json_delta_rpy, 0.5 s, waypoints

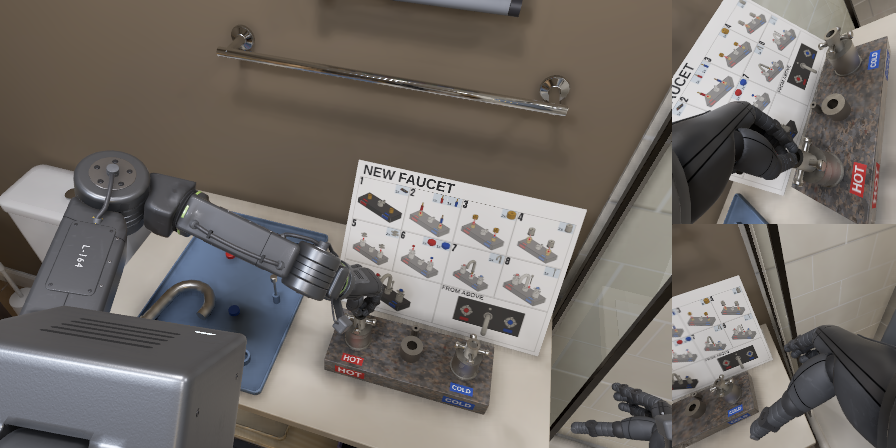R 487 -277 261, 16 74 -65, 92 -35 -18, 81, tips 13 -10 103, 18 89 104, 3 90 105, -11 90 102, -24 88 86. L 514 95 140, 3 7 -100, -92 40 0, 0, tips 13 -35 103, 20 -45 105, 5 -47 104, -9 -34 55, -18 -33 49. Base. Camera 69 -142 885, 58 38 -72, 56 -83 1

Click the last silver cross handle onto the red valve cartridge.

{"right": {"position": {"x": -0.3, "y": -0.1, "z": 0.1}}, "left": {"position": {"x": -0.6, "y": 0.0, "z": -9.0}, "rotation": {"roll": -0.1, "pitch": 0.0, "yaw": 0.0}, "grip": 0.03, "thumb": {"thumb_x": -0.2, "thumb_y": 3.3, "thumb_z": 1.7}, "index": {"index_x": 0.2, "index_y": -2.3, "index_z": 0.4}, "middle": {"middle_x": 0.0, "middle_y": 0.0, "middle_z": 1.5}, "ring": {"ring_x": 0.0, "ring_y": 0.0, "ring_z": 1.0}, "little": {"little_x": 0.1, "little_y": 0.0, "little_z": 1.4}}, "base": {"forward": -0.2, "left": 0.2, "turn_left": 0.0}}
